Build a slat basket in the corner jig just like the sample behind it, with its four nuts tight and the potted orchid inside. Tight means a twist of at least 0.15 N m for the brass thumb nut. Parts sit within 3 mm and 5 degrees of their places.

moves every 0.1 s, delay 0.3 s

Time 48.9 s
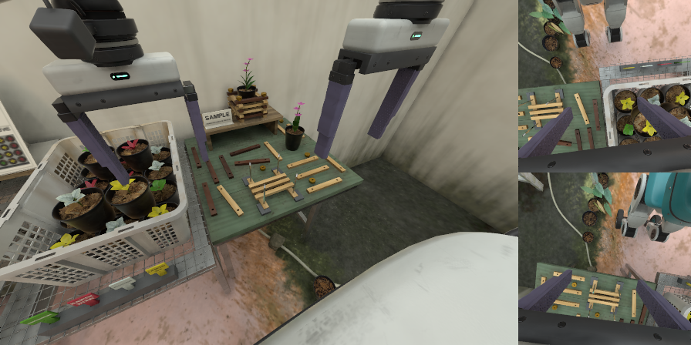C543 R542545317500600500411500455128e609491284 L457554310500600500411500454128e409509257

hold
B501500497
B504500488
B509500476
B514500463
R501501501 B517499453
L501500501 B520499444
B523499436
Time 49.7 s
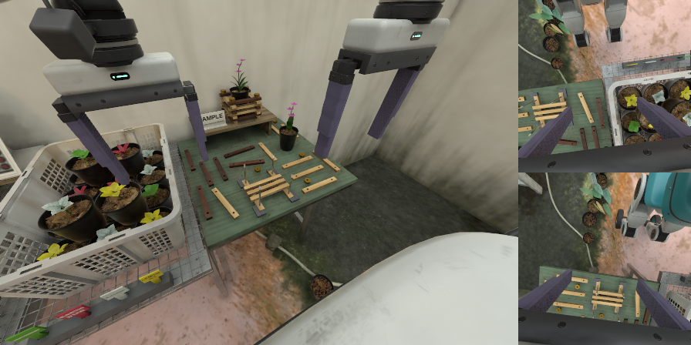C543 R542545317500600500411500455128e608491285 L457554310500600500411500454128e409509255

R501500500 B526498430
B527498426
B528498424
L501500500 B527498424
B527498426
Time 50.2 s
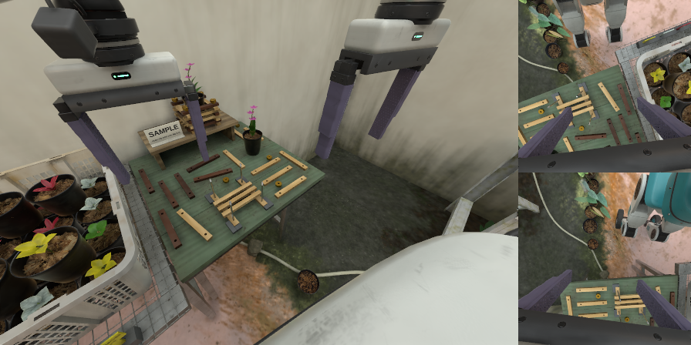C543 R543545317500600500411500455128e608491285 L457554310500600500411500454128e409509253

B525498430
B523499436
B520499444
B517499453
B514499463
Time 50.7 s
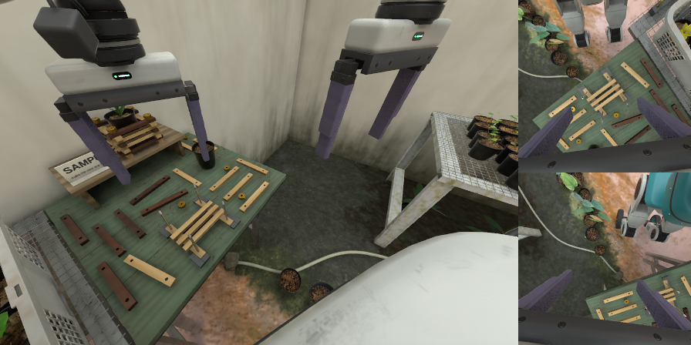C543 R543546317500600500411500455128e608491285 L457554310500600500411500455128e409508253

R499500500 B510500474
L499500499 B505500487
L498500498 B502500500
B503500515
B506501530
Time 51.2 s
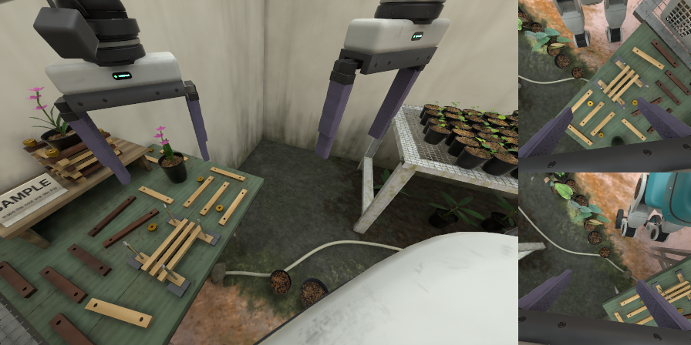C543 R543546317500600500411500455128e609491284 L457554310500600500411500455128e409508256

R498500501 B510501544
L498500500 B514501556
B516500564
R499500501 B516501569
R499500500 B516501570
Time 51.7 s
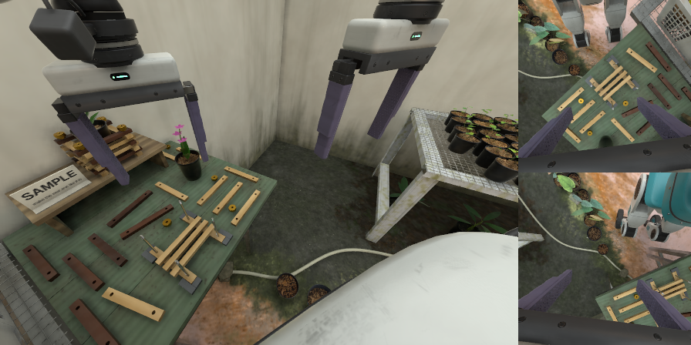C543 R542545317500600500411500455128e610491281 L457554310500600500411500454128e410509258

B516501567
B515501560
B512501551
B509500539
R501500499 B505500524
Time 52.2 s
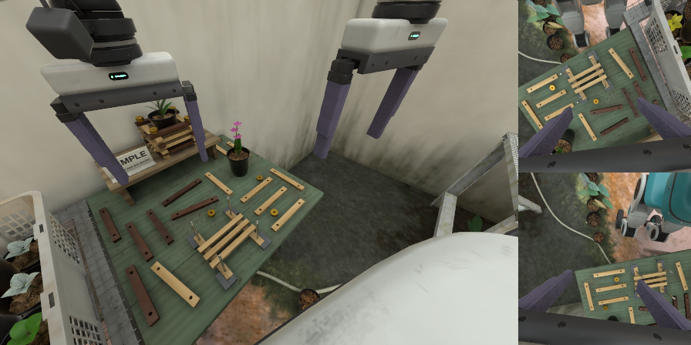C543 R542545317500600500411500455128e610490281 L457554310500600500411500454128e410509258

R502500500 L501500500
R502500499 L502500500
hold
hold
R500500501 L499500501
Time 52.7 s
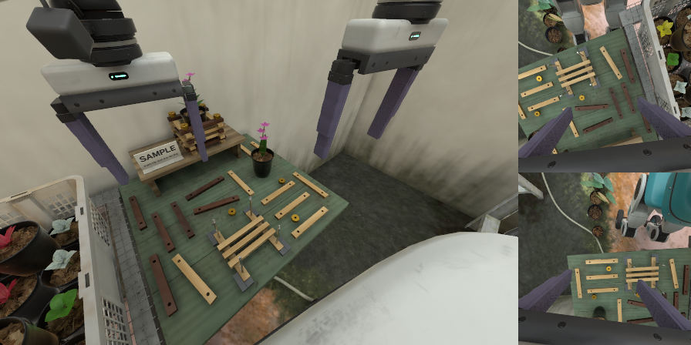C543 R542545317500600500411500455128e608490284 L457554310500600500411500455128e409509257

hold
hold
hold
hold
R501500500
R503500501500501501500
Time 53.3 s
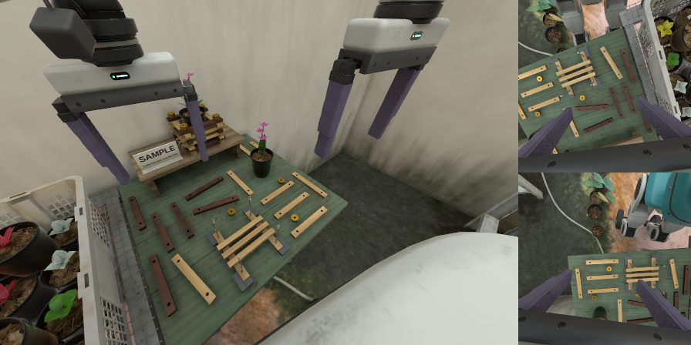C543 R542545317500600500411500455128e609491284 L457554310500600500411500454128e409509257

R505499501500503502500
R507499502500504502500e507504494
R508499502500504502500e507503492
R509499502500505503500e509506492
R511500502500505504500e511510492
R512501502500506504500e512512492
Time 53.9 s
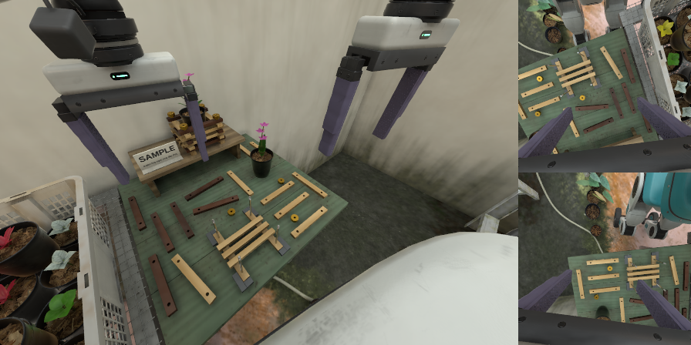C543 R545545318497600500409497459128e611493283 L457554310500600500411500455128e409509257

R512501502499506505500e512513493
R511502502499506505500e513515493
R511503502499506506500e513517493
R511504501498506506500e513519494
R509505500497505507500e512521495
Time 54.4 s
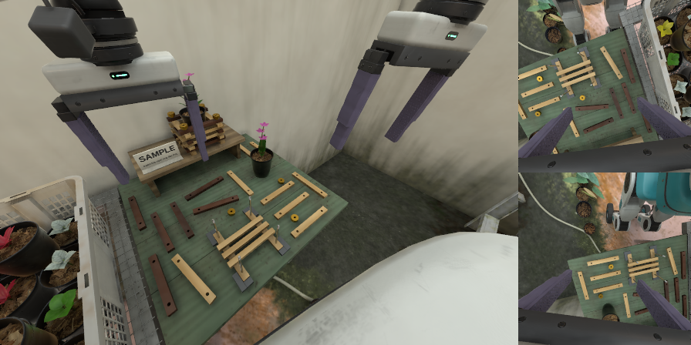C543 R551545319488599500406489469128e617499278 L457554310500600500411500455128e409509257

R507507500497505507500e511523497
R504508501497504507500e510524499
R501508500497503507500e508525502
R498509500496502507500e506526505
R496509500496500507500e503525508
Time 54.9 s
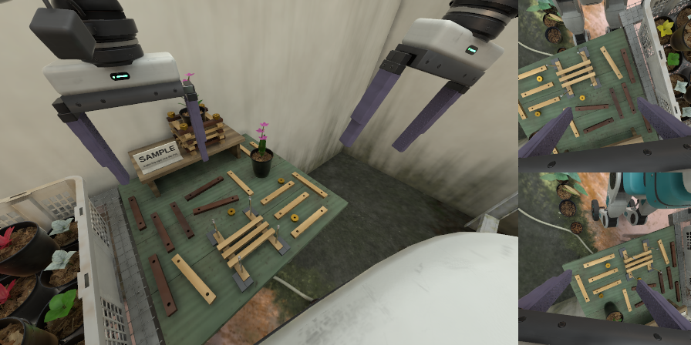C543 R556548319475597497405475480128e625510275 L457554310500600500411500454128e409509257

R493509500496499506500e501525511
R490509499496498505500e499524514
R487508499497497505500e496522517
R484506499497496504500e494519518
R482505498497495503500e492515520
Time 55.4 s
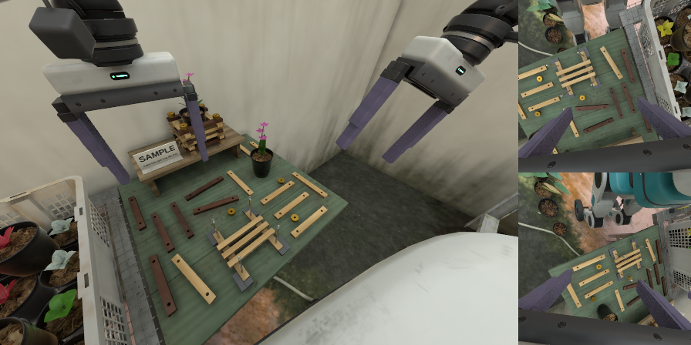C543 R553553319462592491410461483128e627524279 L457554310500600500411500454128e409509257

R481504498498494502500e490513521
R481503498499493500500e488510522
R482502498500493499500e487504522 Le500498500
R482500498501493498500e486499520 Le501500500
R482498498502493497500e483495521
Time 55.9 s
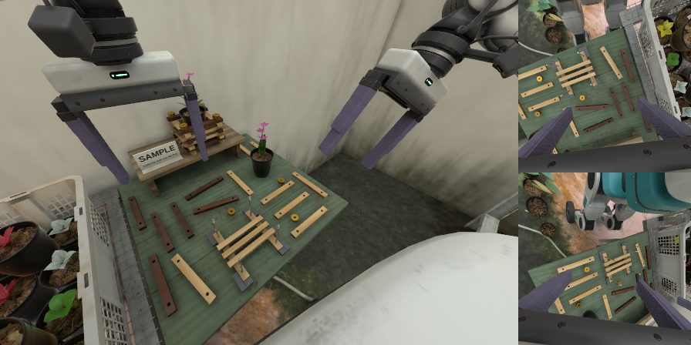C543 R544556318458589482414455477128e624534289 L457554310500600500411500455128e409509257

R482497498502493495500e482490521
R485498498503494494500e483486518
R488497499503495494500e485486515
R491496500504495494500e486483512
R493496500505496493500e487483510
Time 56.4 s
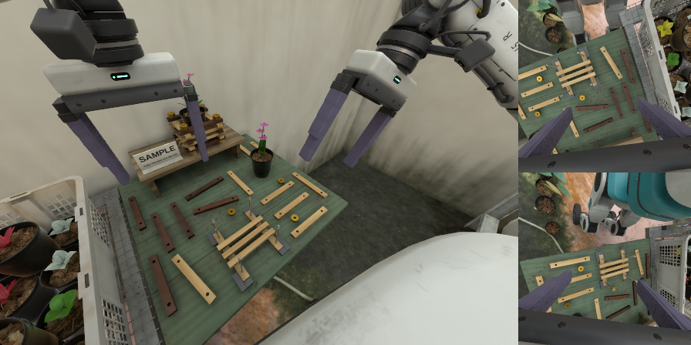C543 R535556317466592480415461465128e616533300 L457554310500600500411500454128e409508257

R495496500505497493500e488483508
R496496501505498493500e489480505
R498495502505499493500e490479503
R499495502505499493500e491481502
R500495503505500494500e492483501
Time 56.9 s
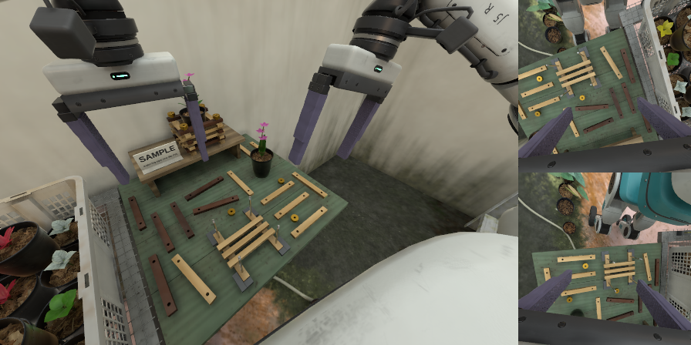C543 R531554317480597485414476456128e608524307 L457554310500600500411500454128e409508257

R501495503505500494500e494484499
R502495503504500494500e494485499
R503496503504501495500e495487498
R503496502503501496500e497488497
R502497501503501497500e498491498
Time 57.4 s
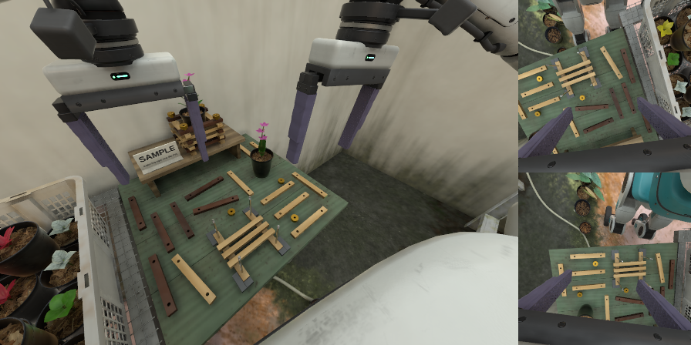C543 R530551319493600494412491453128e603514308 L457554310500600500411500454128e409508257

R501498502502501498500
R501499501501500498500
R501499501
hold
hold
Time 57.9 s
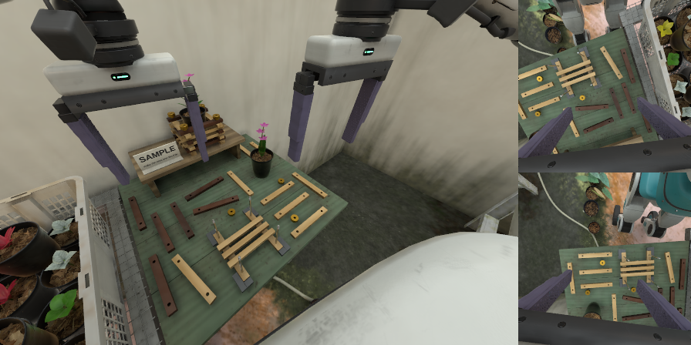C543 R532550320499600500411499455128e601509307 L457554310500600500411500455128e409508257

R495505504500503500460 L494502500500499500500e497498497
R490511510500506500460e494497503 L486505501500497500500e492495492
R481518519500510500460e488496507 L474509502500495500500e486499489
R474524526501514500460 L465513502500493500500
R470529528500516500477 L458516503500491500500
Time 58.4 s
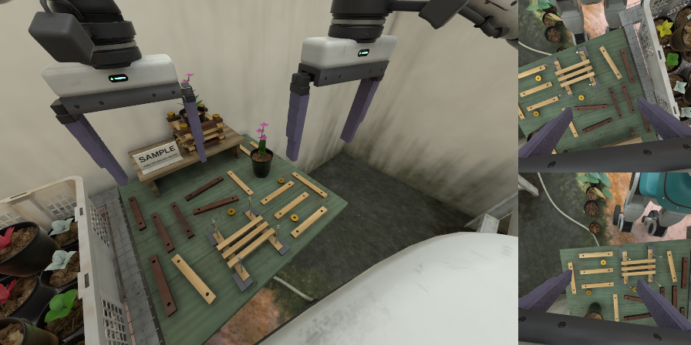C543 R530551321500600500410500457128e600508308 L455555310500600500411500453128e408508256

R468531528500517501500 L456517504500491500500
R467532527501518501500 L458516503500492500500
R465532526501518501500e467500514 L461514502500492500500
R463532524501518501500 L471510502500494500500
R463531522501518501500 L482507501500496501500
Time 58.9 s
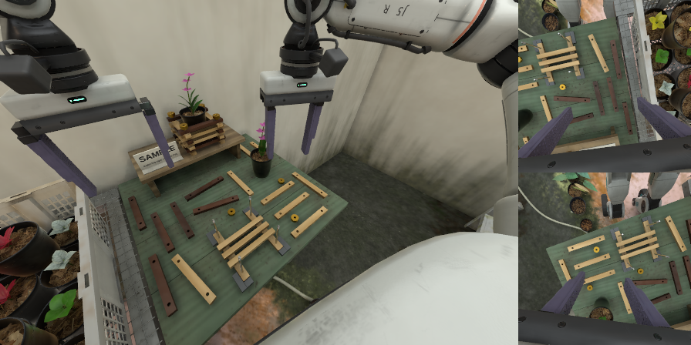C543 R516565335500600499401500484077e589507315 L435563312500600500419500441128e398511250

R463532520501518501500 L492503501
R461532519501518501500
R460532516501518501500 L500500500500500500500
R459532514501518501500
R458532513501518501500
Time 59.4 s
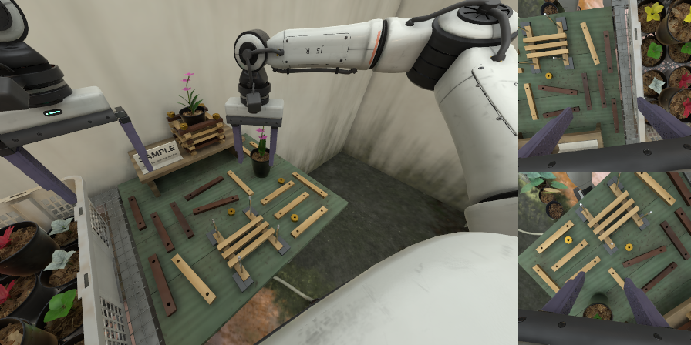C543 R496582347500600499402500518077e569510322 L423566313500600500424500435128e393515246

R458532511501518501500
R457531509501517501500
R456531507501517501500
R457530504501517501500
R460528503501516500500
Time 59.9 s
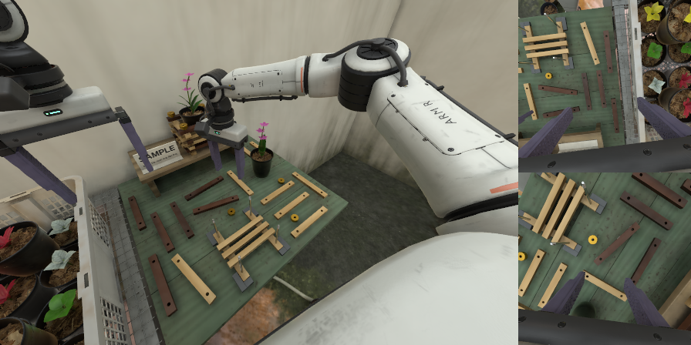C543 R474600354500600500413500550077e544519325 L423566313500600500424500435128e393515246

R470521502501512500500
R480514501501507501500
R490506501501504501500
L500500500
hold
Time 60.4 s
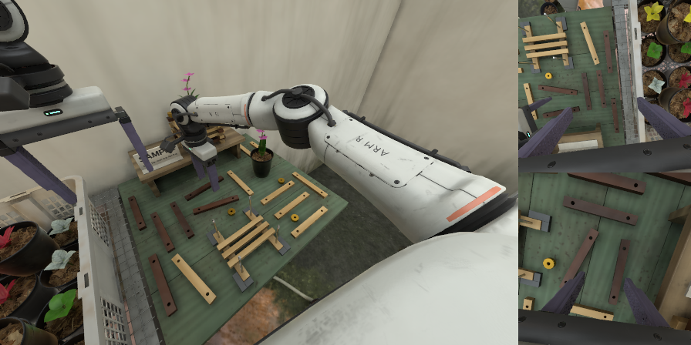C543 R454614356501600500429501571077e518533319 L423566313500600500424500435128e393515246

hold
R500505501
R500511501
R499518500499500501500
R499521500
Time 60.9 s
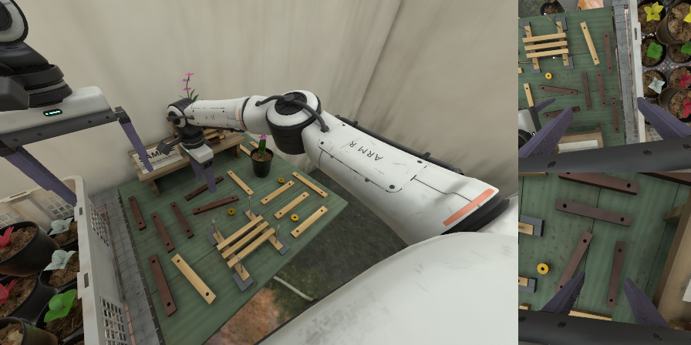C543 R452615357500600501431500572077e515535317 L423566313500600500424500435128e393515246

R499518499
R499512499500499500460
R500506500500499500460
R500502501500500500460
R500500501500501500460
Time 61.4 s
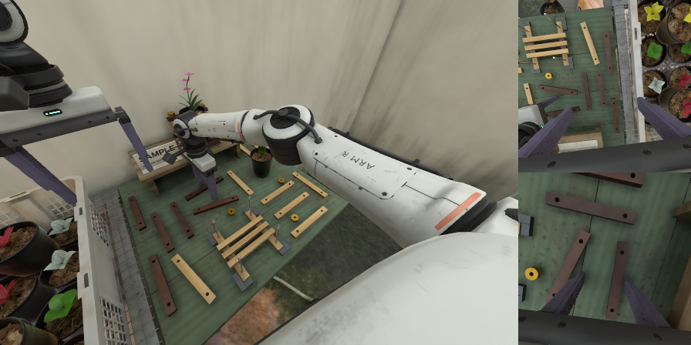C543 R452624356499600500431500572077e514540316 L423566313500600500424500435128e393515246

R500500500500500500460
R500500500500500500463
hold
hold
hold
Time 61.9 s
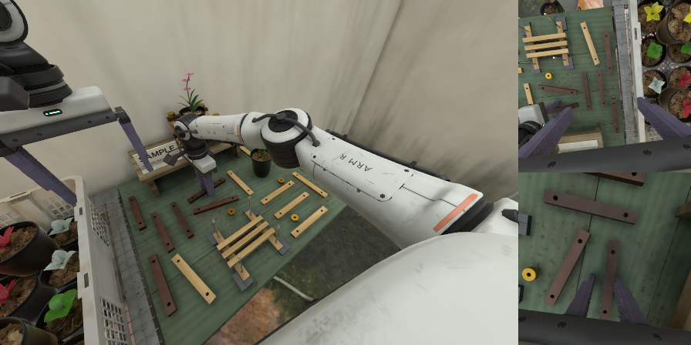C543 R452625357499600499431500572037e513541316 L423566313500600500424500435128e393515246

R500493499
R502484499 L500499500
R511473498e520473512 Le500499500
R522467495500501500500
R536471492
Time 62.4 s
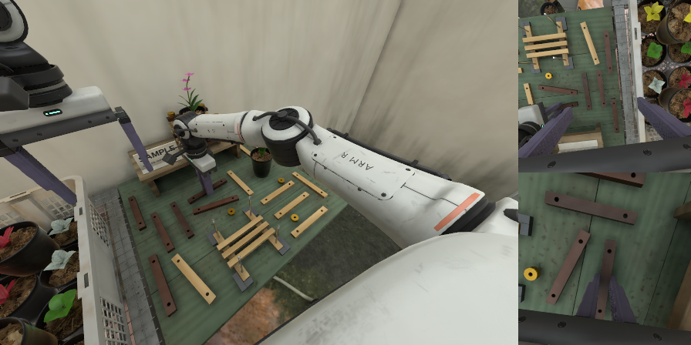C543 R452623356499600500431500572019e514541316 L423566313500600500424500435128e393515246

R544479488499502499500
R544481481499502499500
R539480473499502499500
R528480464499503499500
R517480457
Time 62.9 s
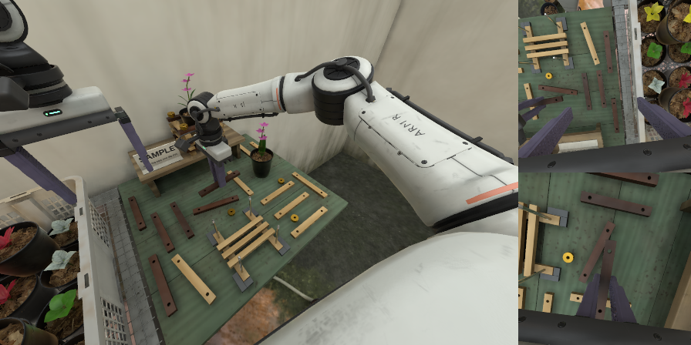C543 R469609352499600501433499574019e534524324 L423567313500600500424500435128e393515246

R508482454499502499500e511478494
R502484455499502499500
R500488465
R500493478500501499500
R499497490
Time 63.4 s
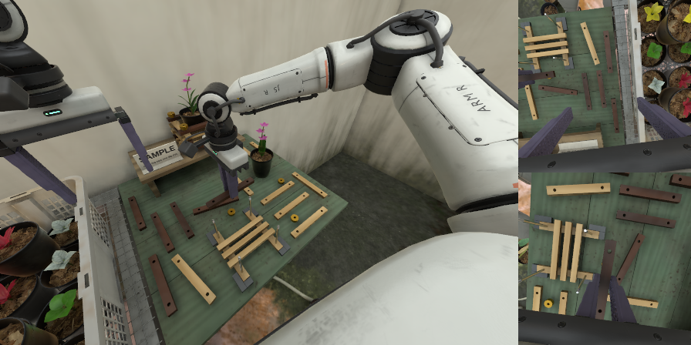C543 R479599331500600501436499577019e551511324 L423566313500600500424500435128e393515246

R499499497
hold
hold
R504501495499500501500
R507502490
R506504491
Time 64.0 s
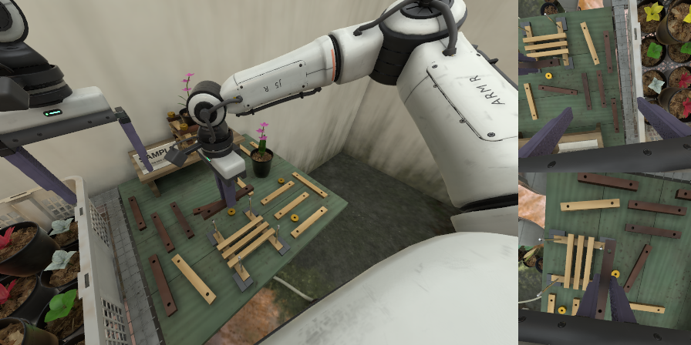C543 R479596323501600501437500577019e551507322 L423567313500600500424500435128e393515246

R503507496
R501509499499500500500
R500508500
R500504500
hold
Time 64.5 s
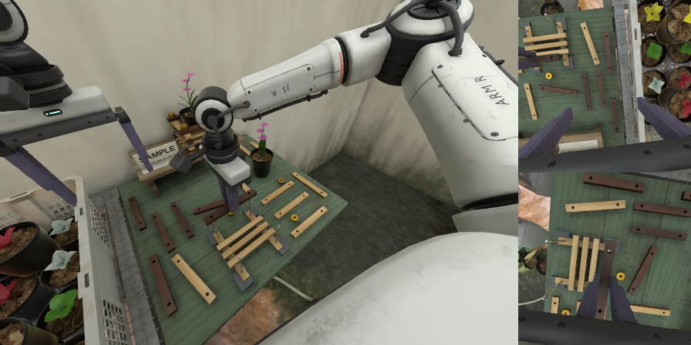C543 R481598319500600500437500577019e553508323 L423566313500600500424500435128e393515246

hold
R500507500
R500516500
R500529500
R500538500
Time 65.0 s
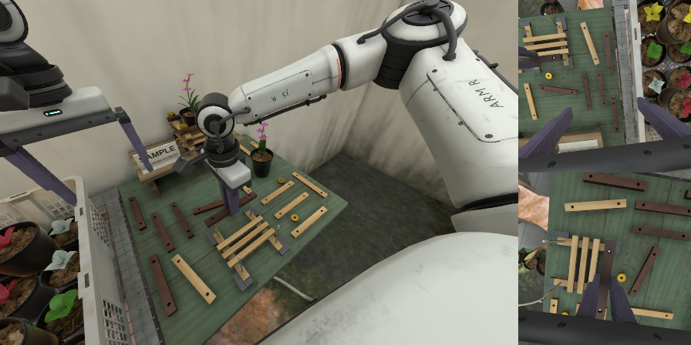C543 R481600319500600499437500577019e553509323 L423567313500600500424500435128e393515246

R500538500e491516504
R500531500
R500521501
R500512500500500501515
R500506500500500500504
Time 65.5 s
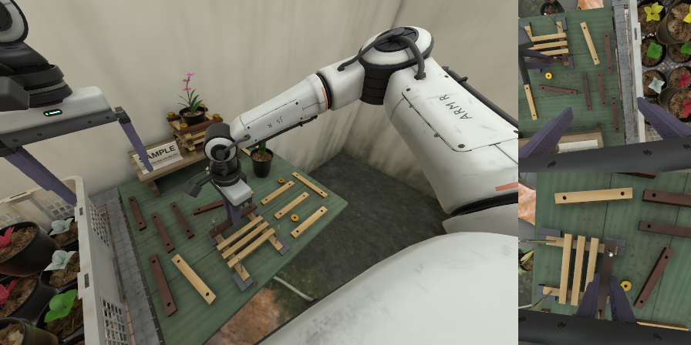C543 R482615319500600499437501577019e549516325 L423566313500600500424500435128e393515246

hold
R500501500
hold
hold
hold
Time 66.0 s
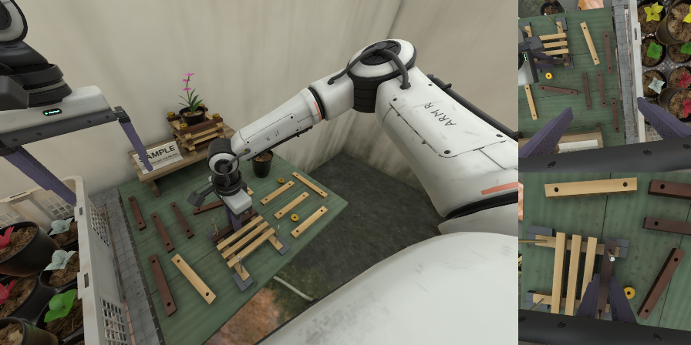C543 R481622319500600499437500577019e548520326 L423566313500600500424500435128e393515246

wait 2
R500491500 L501507502500500500460
R502481500500501500509 L502516503500500500460e500504502
R511471499500504500500 L503528506500500500460e500509504
R521465498500509500500 L503539508500500500460e500515506
R532476496500514500500 L503546507500500500460
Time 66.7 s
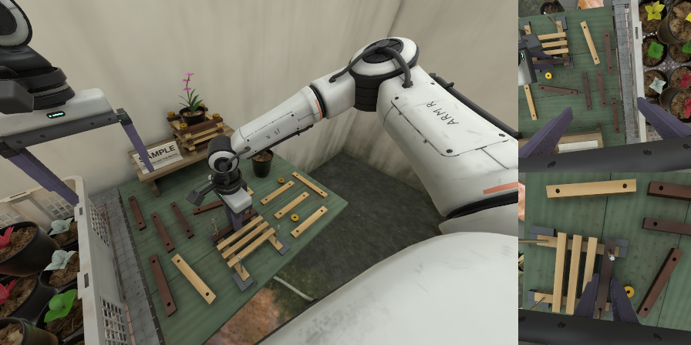C543 R482619319500600499437500577023e548519326 L424568313500600500424500435128e393515246

R540492496500517500500 L502549504500500500460
R542501499500519500500 L501549502500500500463
R539503503500519500500 L500549500
R535503509500519499500e538511495 L500547500501500500500
R532504514499519499500e535515494 L499544500
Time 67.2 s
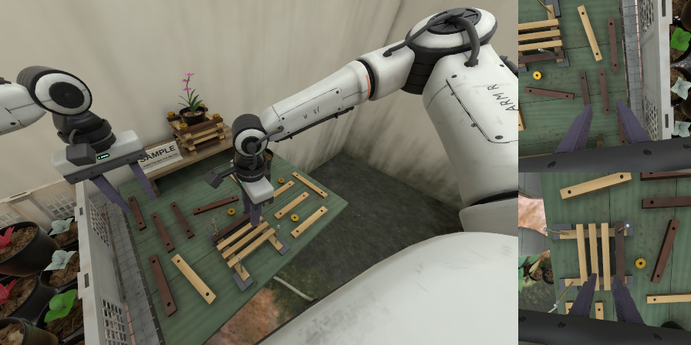C543 R497608318499600500456499590032e564511324 L425592316500600499424499435038e392524249

R529504519499519499500e531517494 L500533500
R526503523500519499500e528515493 L500520500
R524503525500519499500 L500509500
R523504527500519499500
R522503528500518500500e519513493
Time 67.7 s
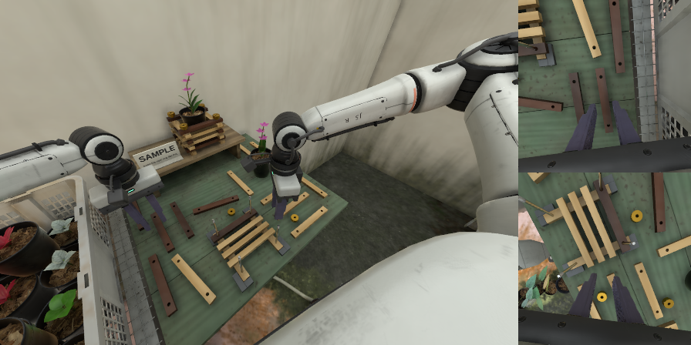C543 R515610325499600500491500600032e585517320 L425614316500600500424500435032e392536249

R523503528501518500500e518514493
R524504527501519499500
R522504527500519499500
R522504527500519500500
R523503527500519500500
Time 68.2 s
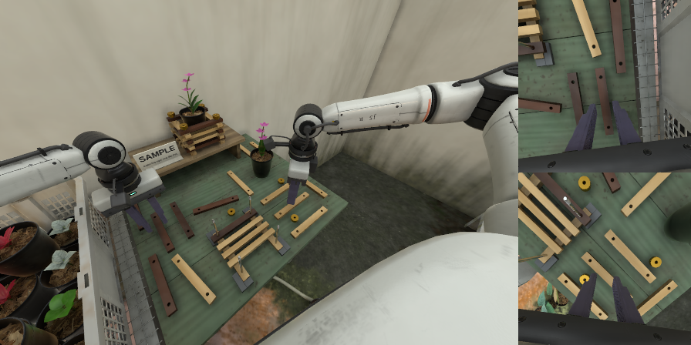C543 R528612340499600500527500596032e596524316 L425615316500600500424500435032e392537249

R523502527501519500500
R522503528501518499500
R521503527500518499500
R520503525500517500500
R516502519501513500500
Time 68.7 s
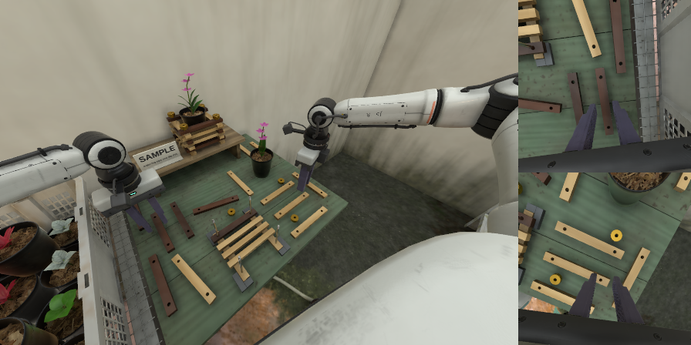C543 R540614355499600500560501580032e601527313 L425615316500600500424500435032e392537250

R510501512501509500500
R505500506
hold
hold
hold
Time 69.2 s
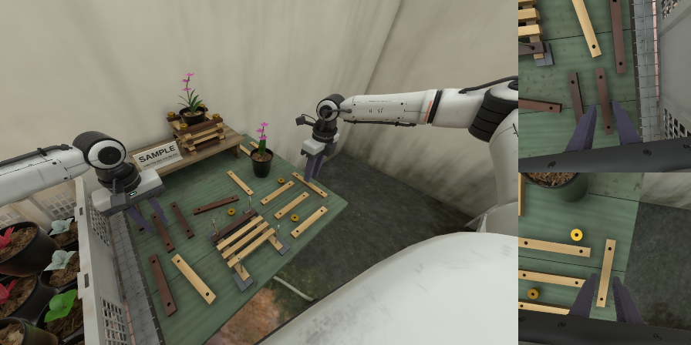C543 R549615365499600500578501563032e601528314 L425615316500600500424500435032e392537250

L500505500
L500511500
L500517500
L500520501e502508502
Re498496501 L501518500e502506502
L501512499500500500468e500504499
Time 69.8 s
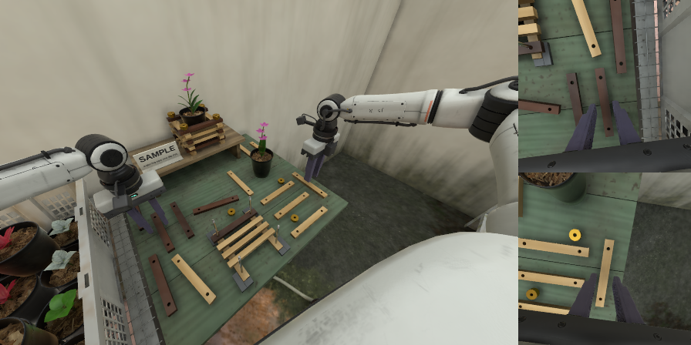C543 R549615365499600500578500563032e601528313 L425617316500600500424500435032e392539250

L500506500
R500501500
hold
hold
hold
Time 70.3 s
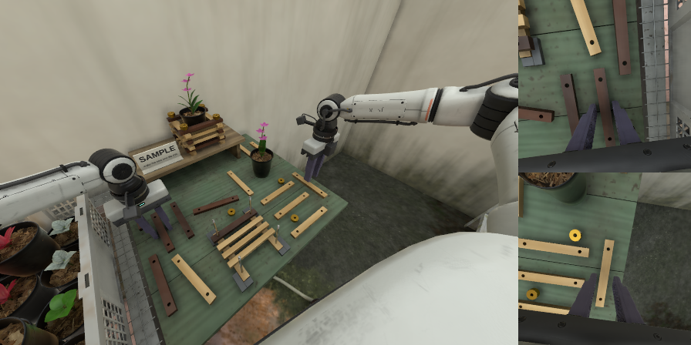C543 R549615365499600501578500563032e601527314 L425625316500600500424500435022e393542250

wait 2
L500491500
L501481500
L509471498500505500500
L518466496500511500500
L525471494500516500500
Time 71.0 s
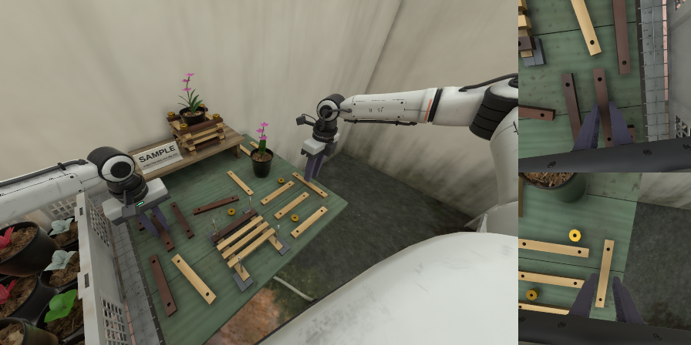C543 R549615365499600500578500563032e601527314 L425623316500600500424500435019e393541250

L529478494499518500500e507486506
L530481493499519500500
L530482493500519500500
L530483493500519499500
L530483494499519499500
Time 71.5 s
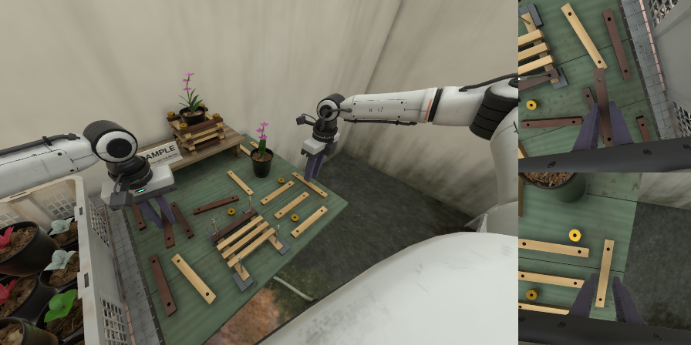C543 R549615365499600500578500563032e601527314 L437608314500600500410500456019e394533252

L530485494500519500500
L530487493500519500500
L530489493500518500500
L530491493500518500500
L530493493500519500500e515495510
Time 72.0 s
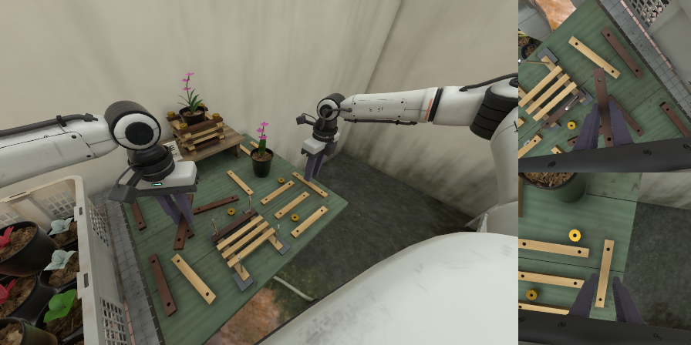C543 R549615365499600500578500563032e601527314 L453599310500600500400500491019e399529256

L530494494500519499500e516494510
L530496494500519499500
L530498493500519500500
L530499493500518500500
L530500493500518500500
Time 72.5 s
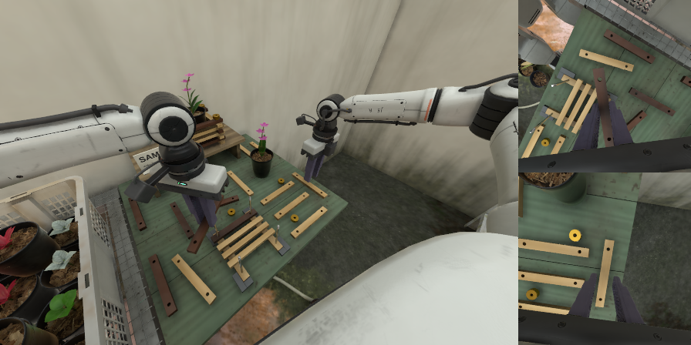C543 R549615365499600500578500563032e601527314 L470595306500600500404500527019e408527262

L530501494500519499500
L530502494500519499500
L529503493500518500500
L528502494500517500500
L521501496500513500500
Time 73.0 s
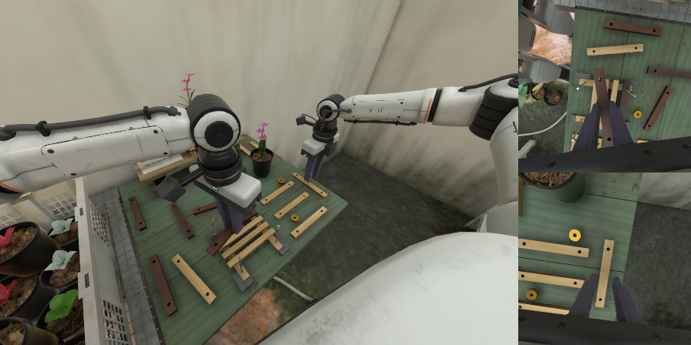C543 R549615365499600500578500563032e601527314 L486595302501600500420500559019e418527267

L513501497501508500500
L507500498501504499500
hold
hold
hold
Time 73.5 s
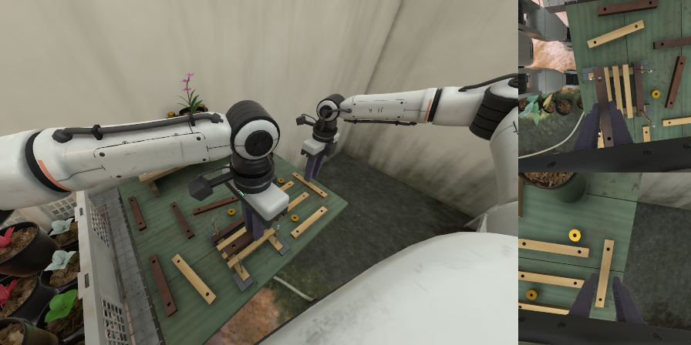C543 R549615365499600500578500563032e601527314 L498596300500600500436500577019e428528271

L503501494
L506503489
L506505491e502497500
L503508495e501499500
L501509498e502503501
L500508500e501505501
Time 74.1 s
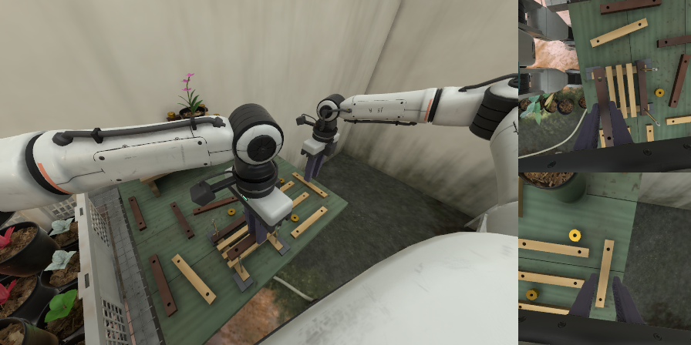C543 R549615365499600500578500563032e601527314 L499596297501600501436500577019e428529271

L500504500
L500501500
hold
hold
R500505500 L500507500
